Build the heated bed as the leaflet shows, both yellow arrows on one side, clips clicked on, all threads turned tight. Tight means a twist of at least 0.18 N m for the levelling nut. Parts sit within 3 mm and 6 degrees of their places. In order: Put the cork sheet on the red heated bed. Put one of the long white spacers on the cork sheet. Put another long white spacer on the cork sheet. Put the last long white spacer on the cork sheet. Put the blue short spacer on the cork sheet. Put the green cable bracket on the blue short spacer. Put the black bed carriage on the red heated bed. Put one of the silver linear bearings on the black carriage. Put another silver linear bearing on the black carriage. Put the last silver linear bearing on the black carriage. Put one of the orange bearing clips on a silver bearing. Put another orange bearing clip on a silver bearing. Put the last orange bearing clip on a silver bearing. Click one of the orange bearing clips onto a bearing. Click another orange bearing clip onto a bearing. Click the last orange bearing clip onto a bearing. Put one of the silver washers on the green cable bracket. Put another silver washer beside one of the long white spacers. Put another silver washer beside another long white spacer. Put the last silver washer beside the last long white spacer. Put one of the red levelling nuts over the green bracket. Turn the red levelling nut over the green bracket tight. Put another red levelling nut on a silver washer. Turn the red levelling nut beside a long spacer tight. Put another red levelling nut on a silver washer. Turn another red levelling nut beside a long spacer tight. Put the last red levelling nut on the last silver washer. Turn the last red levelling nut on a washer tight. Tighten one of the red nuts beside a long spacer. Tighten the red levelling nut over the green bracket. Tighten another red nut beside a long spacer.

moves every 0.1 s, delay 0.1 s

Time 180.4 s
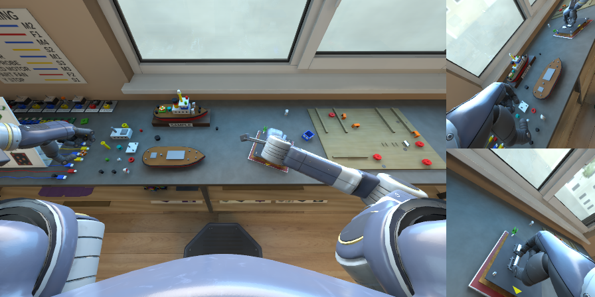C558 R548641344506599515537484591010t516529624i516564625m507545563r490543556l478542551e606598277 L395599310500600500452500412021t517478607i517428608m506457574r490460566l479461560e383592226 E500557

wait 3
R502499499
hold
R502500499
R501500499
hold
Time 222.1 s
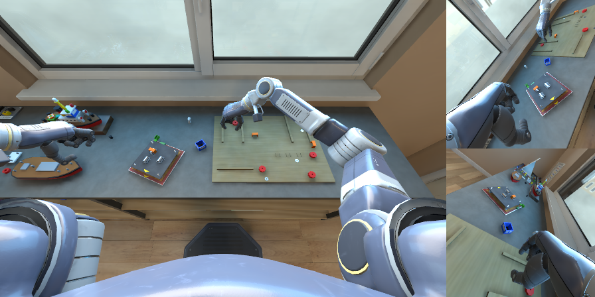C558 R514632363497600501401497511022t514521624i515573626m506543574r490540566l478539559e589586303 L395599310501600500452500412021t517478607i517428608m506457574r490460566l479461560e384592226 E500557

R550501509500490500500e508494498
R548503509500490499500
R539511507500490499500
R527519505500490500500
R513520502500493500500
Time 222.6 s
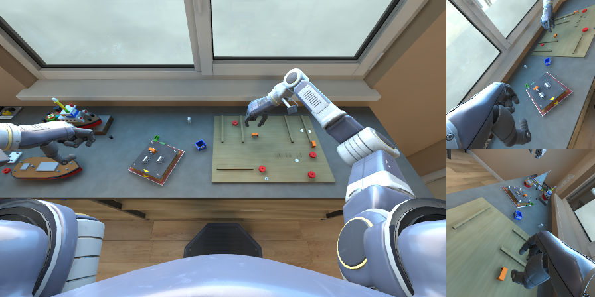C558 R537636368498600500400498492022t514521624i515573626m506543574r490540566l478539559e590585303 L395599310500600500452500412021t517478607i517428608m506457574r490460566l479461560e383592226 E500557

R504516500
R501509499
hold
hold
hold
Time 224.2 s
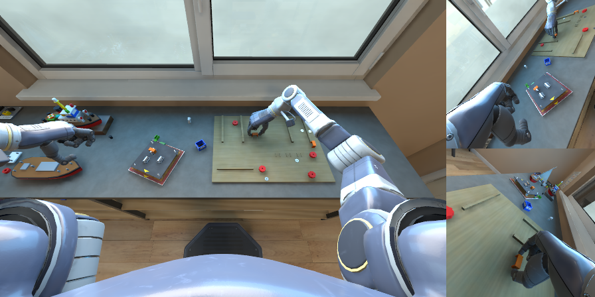C558 R539651368498600500400498493018t515524624i515570626m506543574r490540566l478539559e588591301 L395599310501600500452500412021t517478607i517428608m506457574r490460566l479461560e384592226 E500557

Rt500504500i500494500
Rt500501500i500497500
R501499499t501505499i501494498m500500499r500500499
Rt501510498i502490497m500500497r500500497l500500497
Rt501511497l501500497
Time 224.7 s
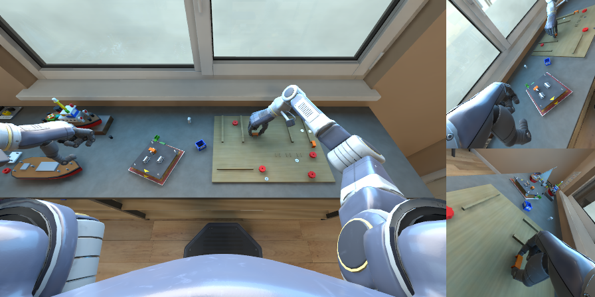C558 R539650368498600500400498493014t515525625i515566626m506543574r490540565l478539559e588591301 L395599310501600500452500412021t517478607i517428608m506457574r490460566l479461560e384592226 E500557

Rt501512497i501490497m500500497r500500497
Rm500500497r500500497l501501498
Ri501489497m500500497l501501498
Rm500500497r500500497l500500498
R500498499m500500497r500500497l500500498e501495502
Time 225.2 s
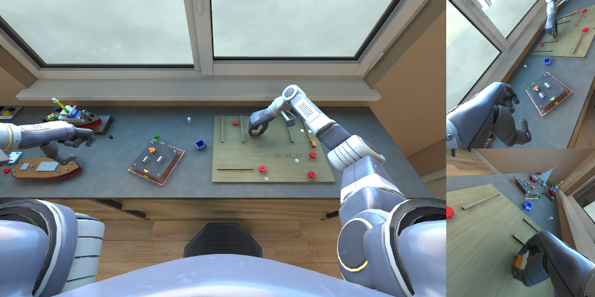C558 R539650368498600500400498493013t515527624i515565625m506544568r491540561l479540555e588591301 L395599310501600500452500412021t517478607i517428608m506457574r490460566l479461560e384592226 E500557

R500490499
R501480499m500500497r499501498l500501498
R501470499
R500464499
R500466499m500501498r500501499l500501499
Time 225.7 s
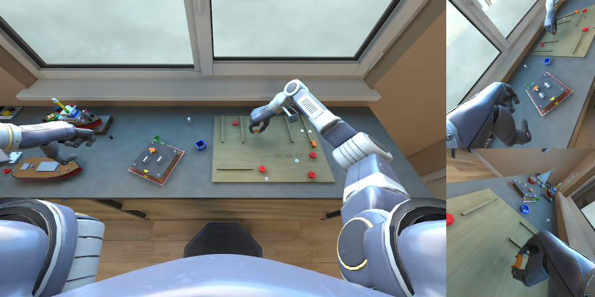C558 R539643368498600500400498493013t515527624i515565625m506544565r490541558l479541552e591587301 L395599310500600500452500412021t517478607i517428608m506457574r490460566l479461560e384592226 E500557

R501473499
R500485499
R500495499m500501500r500501499
hold
hold
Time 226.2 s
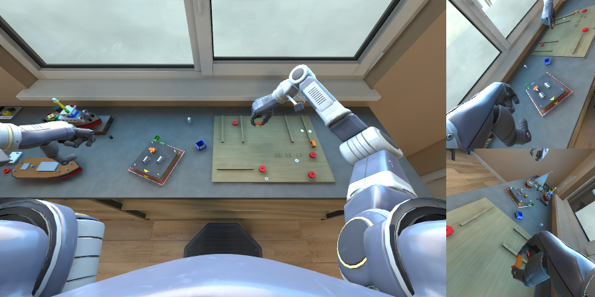C558 R539631368498600500400498493013t515527624i515565625m507545563r490542556l478542551e592583302 L395599310501600500452500412021t517478607i517428608m506457574r490460566l479461560e384592226 E500557

B498504500
B493514500
B485528501
B479539502
B476545502
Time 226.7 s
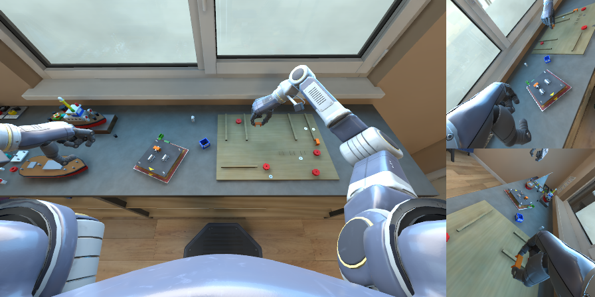C558 R538632367498600500400498493014t515527624i515565625m507545563r490542556l478542551e591584301 L394599309500600500452500412021t517478607i517428608m506457574r490460566l479461560e382592224 E500557

B477545502
B480538501
B486526501
B494511500
hold
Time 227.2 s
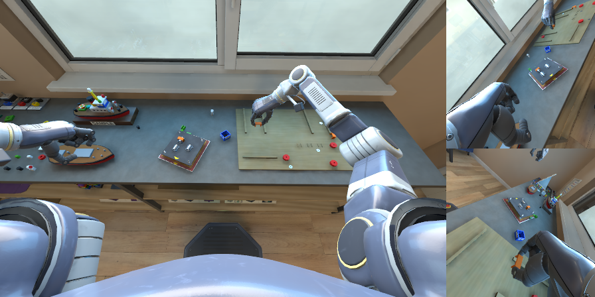C557 R540631368499600500400499493014t515527624i515565625m507545563r490542556l478542551e594584303 L396600311501600500452501412021t517478607i517428608m506457574r490460566l479461560e386592227 E500557

hold
hold
hold
hold
hold
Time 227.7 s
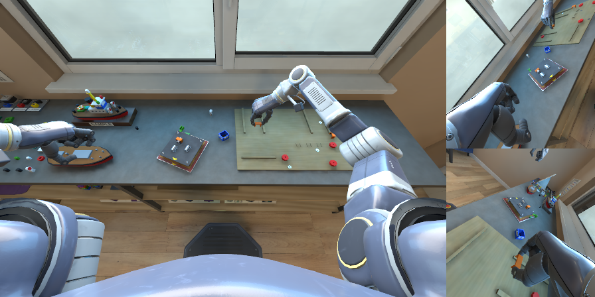C558 R539631368498600500400498493014t515527624i515565625m507545563r490542556l478542551e592584302 L395599310500600500452500412021t517478607i517428608m506457574r490460566l479461560e383592225 E500557

hold
R502500500
hold
R499499498
R489499495501503500500
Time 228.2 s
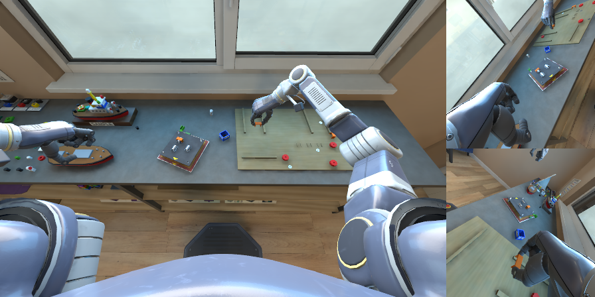C558 R539631368498600500400498493014t515527624i515565625m507545563r490542556l478542551e592584302 L395599310500600500452500412021t517478607i517428608m506457574r490460566l479461560e384592226 E500557

R477500493503505500500
R464500489504506500500
R454499487503507500500e496507499
R448499486503507500500e492504503
R447499485504507500500e488504506
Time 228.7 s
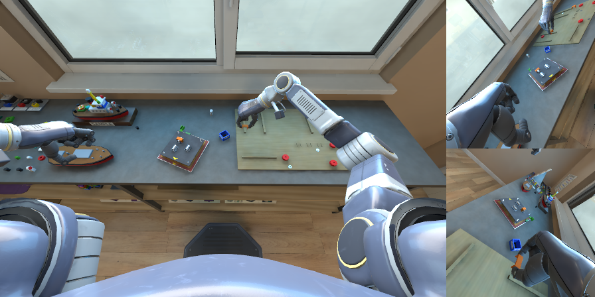C558 R521631363499600505400499504014t515527624i515565625m507545563r490542556l478542551e592587300 L395599310500600500452500412021t517478607i517428608m506457574r490460566l479461560e384592226 E500557

R447499485504506500500e485503508
R448499486503506501500e482501510
R449500486503507500500e479499512
R449500485504507500500e475497514
R448499485504507500500e471497514
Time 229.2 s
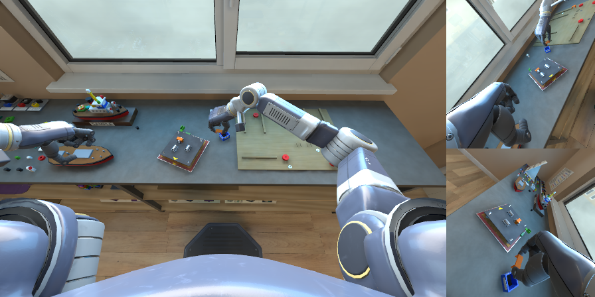C558 R489632355501599512401499517014t515527624i515565625m507545563r490542556l478542551e580587307 L395599310501600500452500412021t517478607i517428608m506457574r490460566l479461560e384592226 E500557

R448499485503507500500e466496514
R448499486503507500500e462495514
R448499486503507500500e459494512
R448499486504507500500e455494510
R449501485504507499500e453495506
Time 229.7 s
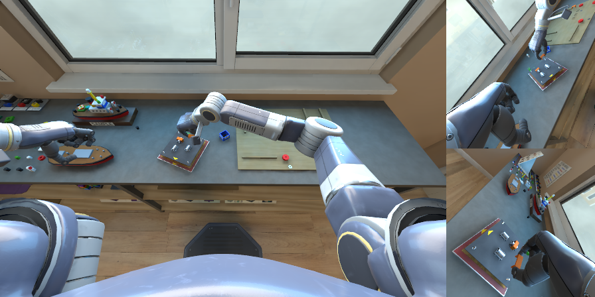C558 R460631348504598518404498530014t515527624i515565625m507545563r490542556l478542551e559584314 L395599310500600500452500412021t517478607i517428608m506457574r490460566l479461560e384592226 E500557

R457508487503507499500e456499501
R466516490503506500500e464503497
R481520494503504500500t500511497r500501500
R495518497502502500500
R501510499
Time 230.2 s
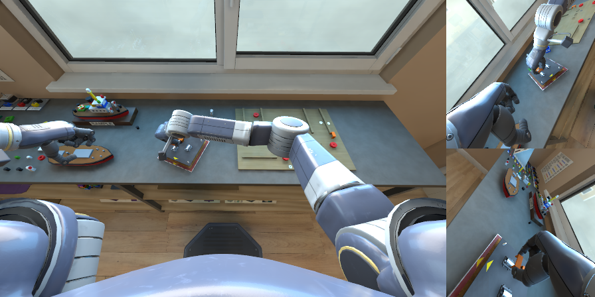C558 R445639344507597522408498538013t514527624i515565625m507545563r490543556l478542551e544586313 L395599310501600500452500412021t517478607i517428608m506457574r490460566l479461560e384591226 E500557

R502503500
hold
hold
hold
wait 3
R501500498501502500500
